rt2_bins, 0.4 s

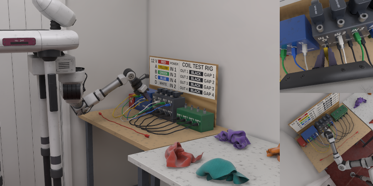R 802 306 125, 63 12 -77, 18 -98 0, 13. Base. Camera -157 -1826 617, 38 90 -19, 92 -39 0

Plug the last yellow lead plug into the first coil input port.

0 140 130 124 129 124 130 255 128 128 128
